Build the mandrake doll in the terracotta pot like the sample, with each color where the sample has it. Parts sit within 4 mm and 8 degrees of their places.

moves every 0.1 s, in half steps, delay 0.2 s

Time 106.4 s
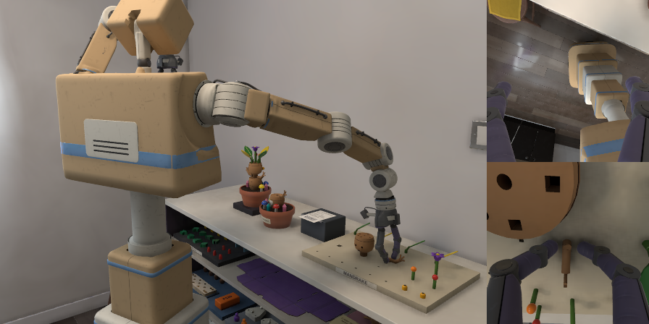C513 R610639534510599486579500561021t500481647i500518647e560542521 L426521649500600500587500450126t500575646i500426647e390461605

Rt500506500i500495500
R493496497t500506500
R492496496t500505500i500495500
Rt500506500i500494500
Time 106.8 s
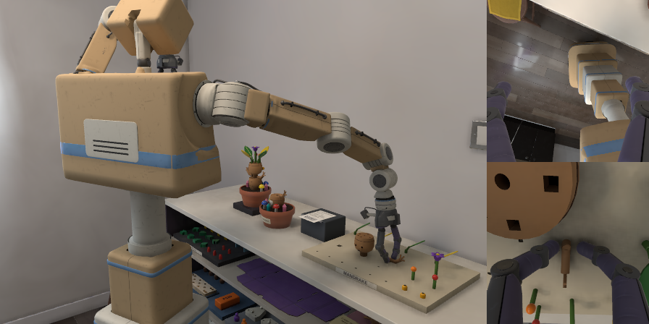C513 R610639534510599486579500561014t500485646i500516647e560542521 L426521649500600500587500450126t500575646i500426647e390461605

Rt500506500i500495500
Rt500501500i500499500
Rt500505497i500492496
Rt500510495i500484493
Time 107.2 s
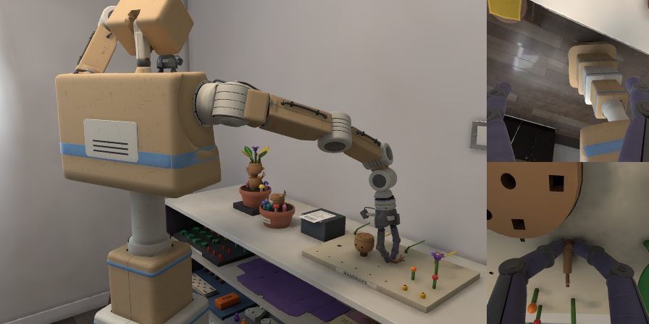C513 R609638534511599486579500561008t500488647i500513648e560542521 L426521649500600500587500450126t500575646i500426647e390461605

R494494499t500513493i500480490
R494490499i500481491
R493482497t500513494
R493466497
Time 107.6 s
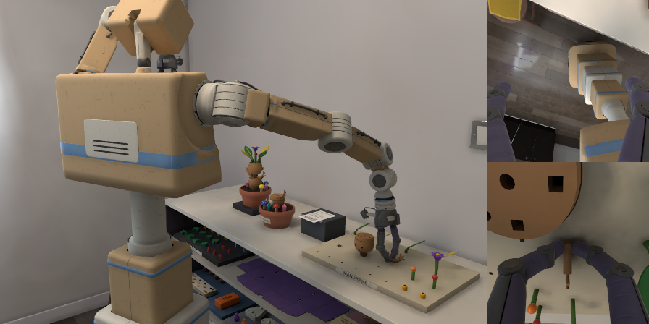C513 R610638534511599486579500561005t500489645i500511646e561542520 L427521649500600500587500450126t500575646i500426647e390461605

R493448497t500512495e516460481
R487420506498494501500
R478398521501482504500
R456402548501458509500
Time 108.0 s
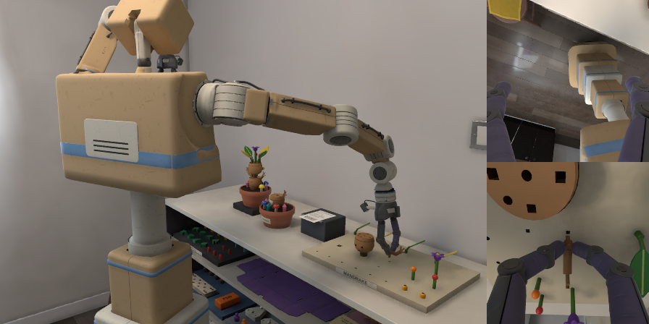C513 R609628535511599486578500562005t500489645i500511646e564533515 L426521648500600500587500450126t500575646i500426647e390461605

R434420573499434513500e500444514
R420444591500416514500e494456533
R414462597502406516500e491470546
R412474601505404514500e489480550
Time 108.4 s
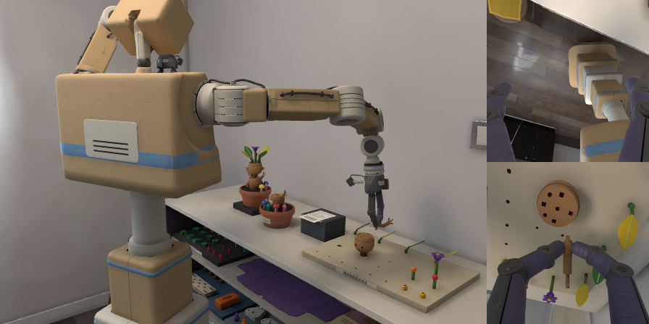C513 R598612549508599491545504589005t500489645i500511646e565521514 L426521649500600500587500451126t500575646i500426647e390461605

R416480599505406511500e483482559
R414480600507406510500
R414478600509404509500
R414478600510404507500
